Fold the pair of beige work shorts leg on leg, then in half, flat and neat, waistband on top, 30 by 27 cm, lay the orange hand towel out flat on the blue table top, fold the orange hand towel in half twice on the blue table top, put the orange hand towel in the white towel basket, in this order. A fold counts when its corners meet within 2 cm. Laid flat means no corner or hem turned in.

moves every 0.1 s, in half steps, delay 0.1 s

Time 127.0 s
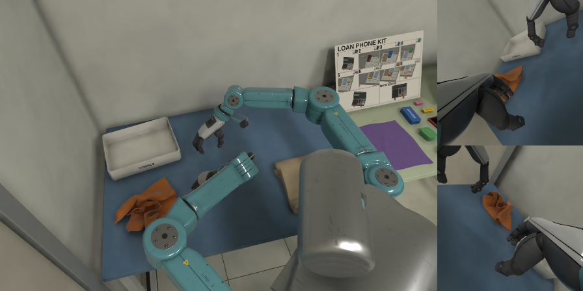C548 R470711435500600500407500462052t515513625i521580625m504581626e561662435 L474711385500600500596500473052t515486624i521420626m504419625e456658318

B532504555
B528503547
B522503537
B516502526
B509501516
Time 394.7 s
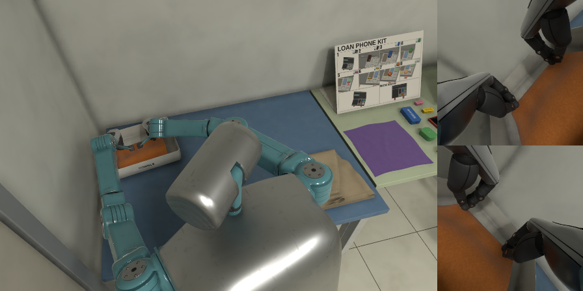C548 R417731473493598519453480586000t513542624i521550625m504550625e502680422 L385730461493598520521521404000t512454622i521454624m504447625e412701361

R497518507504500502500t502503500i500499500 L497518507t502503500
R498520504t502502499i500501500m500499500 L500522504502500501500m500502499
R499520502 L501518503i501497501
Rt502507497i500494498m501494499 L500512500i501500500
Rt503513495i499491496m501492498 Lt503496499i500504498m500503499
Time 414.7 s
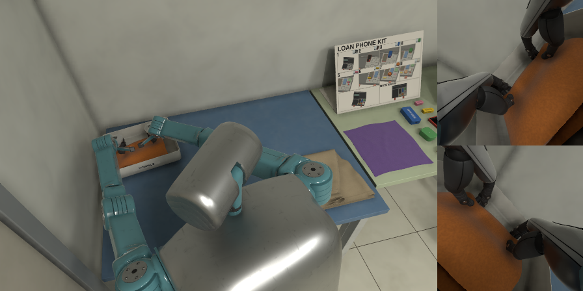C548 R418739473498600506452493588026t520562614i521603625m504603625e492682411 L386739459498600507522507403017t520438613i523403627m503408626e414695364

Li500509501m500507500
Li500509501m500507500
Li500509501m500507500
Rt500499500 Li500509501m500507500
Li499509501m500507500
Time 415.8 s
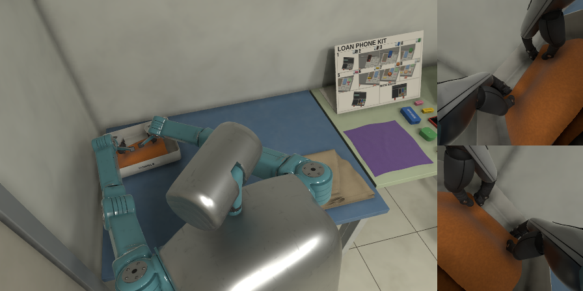C548 R418739473498600506452493588026t520562613i521603625m504603625e492682411 L386738459498600507522507403004t520441615i522420629m503423627e414695364

Ri501502500m500491501 Lm500507499
Ri501491503 Lm500507499
Ri502491502m499491500 Lm500507499
Ri502491502m500491500 Lm501507499
Ri501491502m500492500 Lm501507499
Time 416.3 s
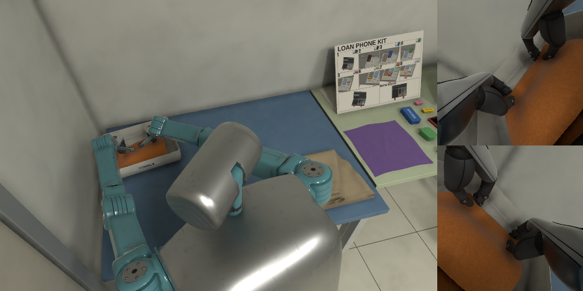C548 R418739473498600506452493587016t520561614i523593628m503592626e492682411 L386738459498600507522507403003t521442615i522421629m504426627e414695364

Ri499491501m500493500 Lm500508499
Ri499491501m500493500 Lm500508498
Ri499491501m500494500
Ri499491500m500494500
Ri499492500m500494500
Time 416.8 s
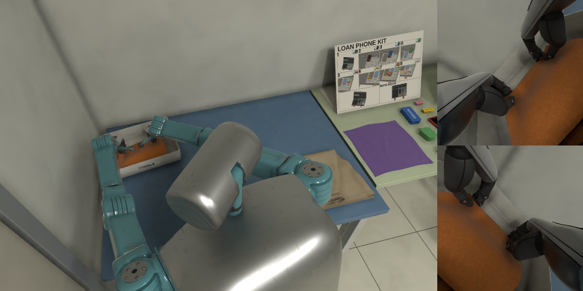C548 R418739473498600506452493587006t520561614i523582629m504581626e492682411 L386738459498600507522507403003t520442616i522421629m504427627e414695364

Ri499494500m500494500
Ri499492500m500494500
Rm500494500 L499508497497500501500
Ri500494500m500494500
Rm500494500
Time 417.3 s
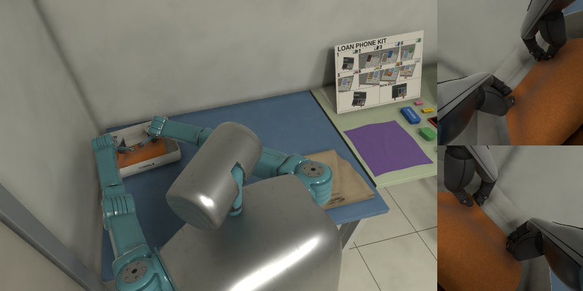C548 R418739473498600506452493587000t520560614i522577629m504573626e492682411 L386738459497600507522507403003t520442616i522421629m504427627e414695364

Ri500495500m500493499
hold
Ri500497500
hold
Ri500498500
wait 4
Ri500498500
hold
hold
R500500500e489494491 L499506497
R500498500 L499504497
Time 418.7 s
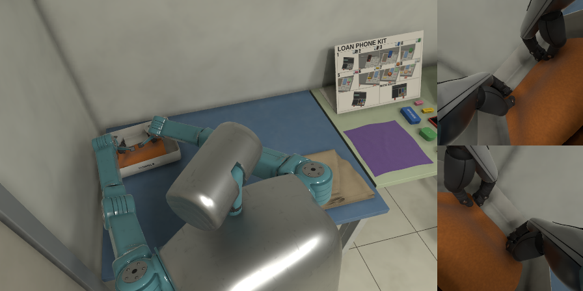C548 R418739473498600506452493588000t520559615i522577629m504569626e492682411 L386738459497600507522507403003t520442616i522421629m504427627e414695364

R497496501i499499500 L496502498
R499494502e504500506 L498500499
R500492500e507500514 L498496499
R500492500i500499500e510500516 L499496497
R500490500e508498512 L498492499
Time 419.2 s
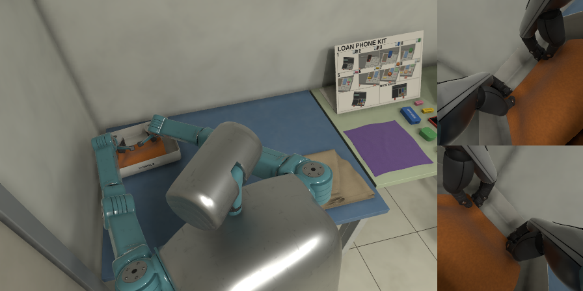C548 R418738473498600506452494588000t520559615i521577629m504568626e492681411 L386737459498600506522507403002t520443616i522422629m504428627e414694365

R500492500e507498510 L498492499
R500490500e505498509 L500490500
R500492500e504498506 L500492500
R500492500e502498505 L500492500
R500492500e502498505 L500492500
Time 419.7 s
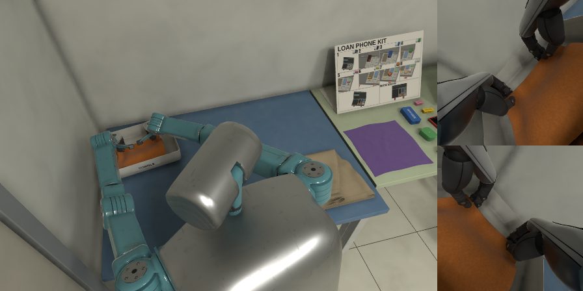C548 R417735473498600506452494588000t520560615i522577629m504568626e494680413 L386735459497600506522506403002t520443616i522423629m504429626e414694364

R500494500e503498503 L500494500
R500496500e501498503 L500496500
Re499498502
R500498500 L500498500
hold
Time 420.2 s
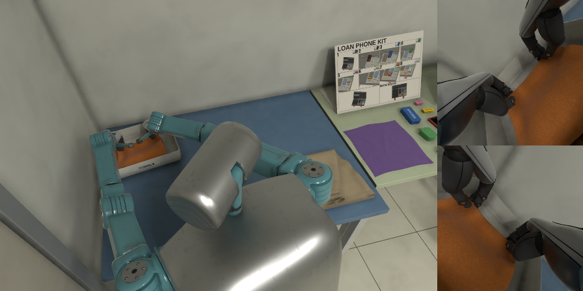C548 R417734473498600506452494588000t520560614i522577629m504568626e495680414 L386734459498600506522506403002t520443616i522423629m504430626e413694365

hold
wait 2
R500498500 L500498500
R501494498 L500494500
R501490498 L498490499
R502488501 L500488500
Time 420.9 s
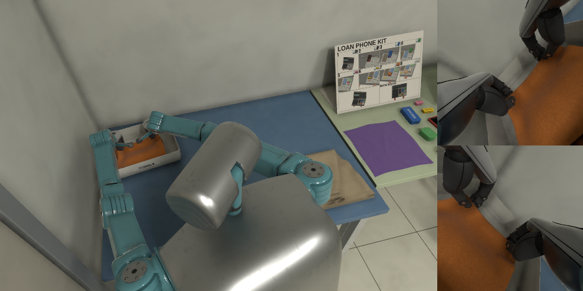C548 R418732473498600506452493588000t520560614i522577629m504568626e496679415 L385732459497600506522506403001t520443616i522423629m504430626e413694364

R500486500 L501486498
R501486498 L501486498
R501486498 L499486497
R500484500 L500484500
R500484500 L501484498
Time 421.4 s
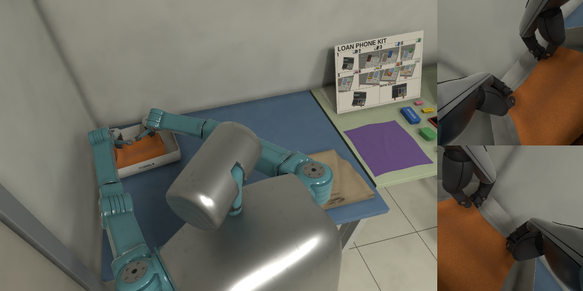C548 R418729472498600506452493588000t520560614i522577629m504567626e497678417 L386729458497600506522506403001t520443616i522423629m504430626e413693364

R501484498 L501482498
R501484498 L500484500
R501482498 L500484500
R501484498 L501484498
R501486498 L499484497
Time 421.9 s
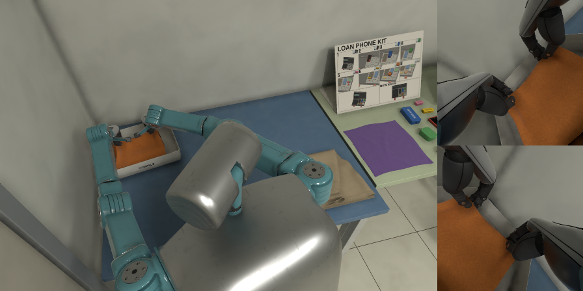C548 R418724472498600506452493588000t520560614i522577629m504567626e498676418 L386725458498600506522506403001t520443616i522423629m504430626e412692365

R500488500 L500486500
R500488500 L500488500
R500490500 L501490498
R500490500 L501492498
L500496500
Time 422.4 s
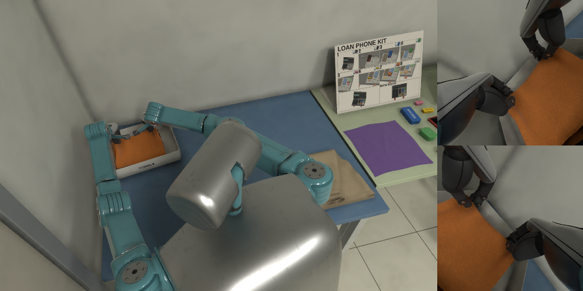C548 R418721472498600506452494588000t520560614i522577629m504567626e498675419 L386721458498600506522506403001t520443616i522423629m504430626e412691365

hold
hold
R502494496498500499500e505490504 L502494496
R503488495 L503488495498500499500
R503484493 L503484493
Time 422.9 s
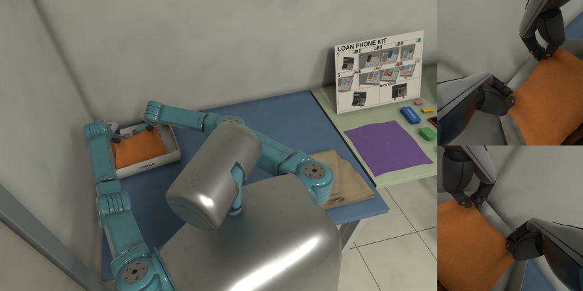C548 R418720471498600506452494588000t520560614i522577629m504567626e499674419 L386720457498600506522506403001t520443616i522423629m504430626e412691365

R504482491498500499500 L504480491498500499500
R505480489496500498500 L503480488496500498500
R505476489 L503478488
R505476489496500498500 L505474489498500499500
R504474486 L506472487496500498500e490492493
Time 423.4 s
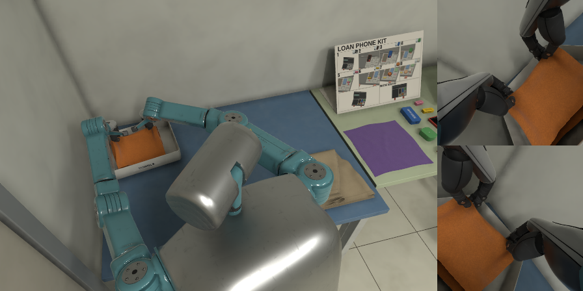C548 R419714469499600503452497588000t520560614i522577629m504567626e501671422 L387714454499600504522504402001t520443616i522423629m504430626e411691364

R505472485496500498500e510474507 L505472485
R507472485e509472509 L505472485496500498500
R507470485496500498500 L507472485496500498500
R505472485496500500500 L507470485496500498500
R507470485496500500500 L505470485496500498500
